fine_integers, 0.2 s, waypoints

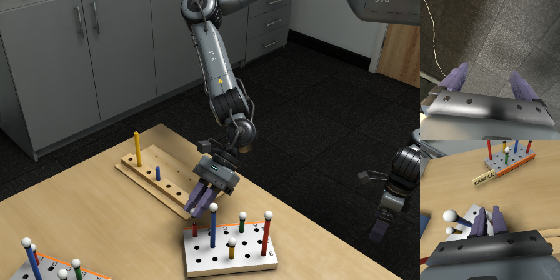R 574 -464 852, 67 -42 -62, -53 -85 0, 17. L 384 3 703, 8 -15 -99, -95 27 -12, 94. Base. Camera 1294 -296 1594, -79 -15 -59, -19 98 1
57423,-46392,85184,25234,-7290,12299,1705,38370,258,70263,18596,-24886,2565,9400,0,0,0

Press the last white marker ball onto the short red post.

57496,-46108,83964,25262,-7196,12399,36,38317,223,70250,18588,-24876,2569,9400,5,3,-5
